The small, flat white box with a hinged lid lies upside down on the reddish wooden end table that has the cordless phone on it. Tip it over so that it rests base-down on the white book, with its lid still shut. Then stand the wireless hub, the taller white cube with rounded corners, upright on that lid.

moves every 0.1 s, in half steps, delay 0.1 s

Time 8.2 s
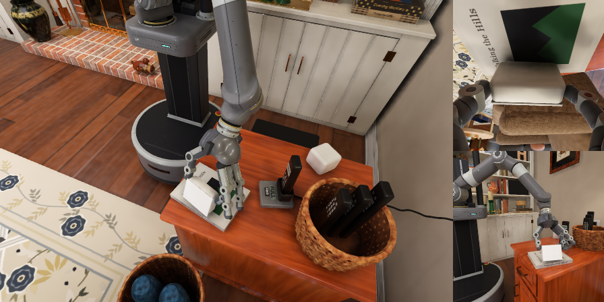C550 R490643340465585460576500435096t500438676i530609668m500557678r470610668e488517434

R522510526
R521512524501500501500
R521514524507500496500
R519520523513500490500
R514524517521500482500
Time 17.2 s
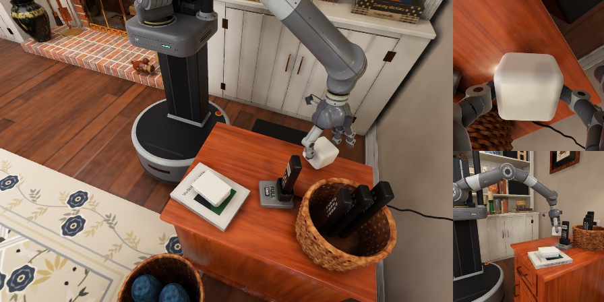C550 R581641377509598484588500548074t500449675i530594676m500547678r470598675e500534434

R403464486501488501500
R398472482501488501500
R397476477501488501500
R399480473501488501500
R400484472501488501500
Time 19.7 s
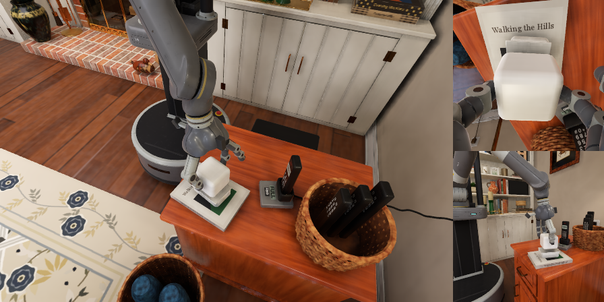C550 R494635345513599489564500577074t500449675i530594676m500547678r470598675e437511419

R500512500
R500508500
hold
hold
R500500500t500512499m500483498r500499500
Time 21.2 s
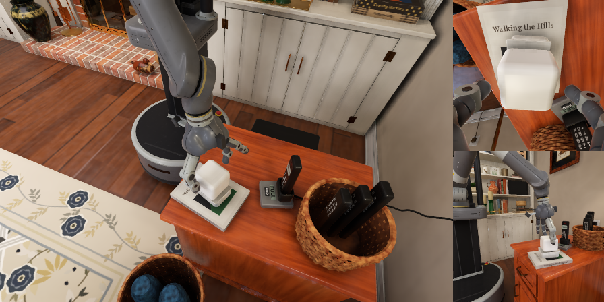C550 R494629345513598489564500577104t500435676i530616664m500562678r470619662e437508421

R500406500r500505495
R500414500i500505496r500503497
R501436501
R500460500
R499482499i500501499
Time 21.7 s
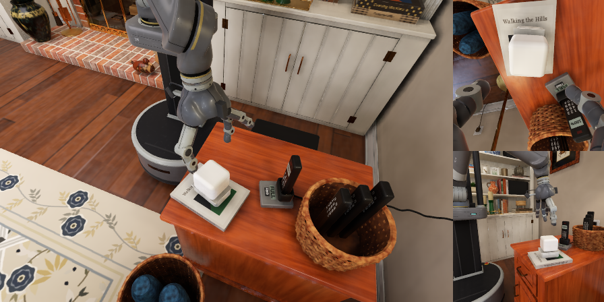C550 R494609345513598489564500577104t500435676i530624658m500562678r470624657e436500428

hold
Rr500501500
Ri500502498
hold
hold
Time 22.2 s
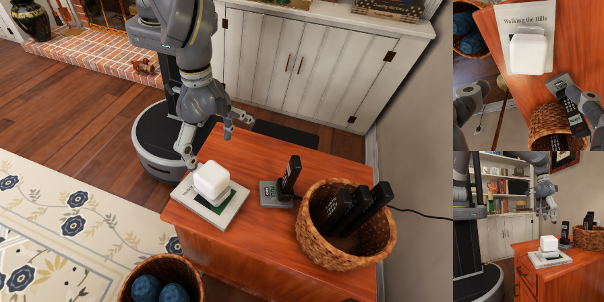C550 R494608345513599489564500577104t500435676i530623659m500562678r470625657e435500429

hold
hold
hold
hold
R500500500
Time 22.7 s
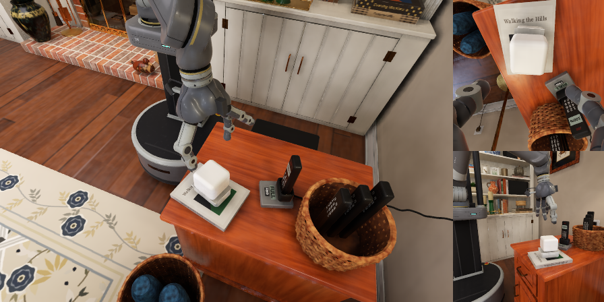C550 R494608345513599489564500577104t500435676i530623659m500562678r470625657e435500429

hold
hold
hold
hold
hold
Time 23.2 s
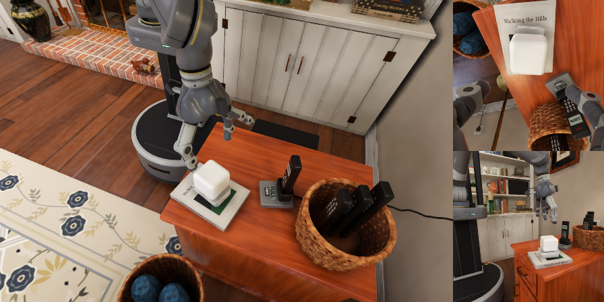C550 R494608345513599489564500577104t500435676i530623659m500562678r470625657e436500429

hold
hold
hold
hold
hold
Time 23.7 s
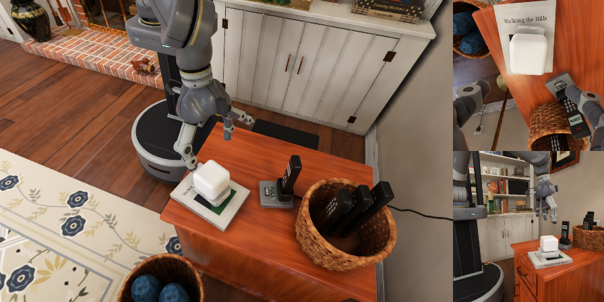C550 R494608345513599489564500577104t500435676i530623659m500562678r470625657e436500429

done
